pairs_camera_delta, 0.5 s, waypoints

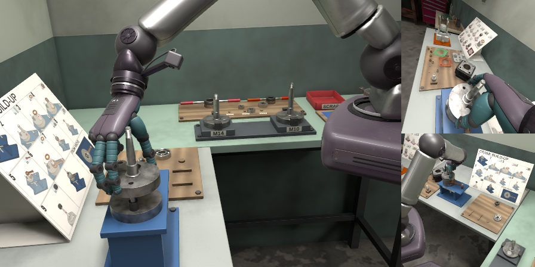R -118 69 645, 24 93 26, -53 35 -77, 85, tips 15 -2 124, 24 98 125, 6 98 125, -10 43 56, -22 42 51. Base. Camera 491, -4 -92 -40

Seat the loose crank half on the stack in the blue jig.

position x=+0 y=+0 z=+1 rotation rx=-0.1 ry=+0.0 rz=+0.1 grip=-15 thumb thumb_x=+4 thumb_y=+47 thumb_z=-5 index index_x=-2 index_y=-24 index_z=+1 middle middle_x=+1 middle_y=-23 middle_z=-2 ring ring_x=+0 ring_y=+0 ring_z=+1 little little_x=+1 little_y=-1 little_z=+1
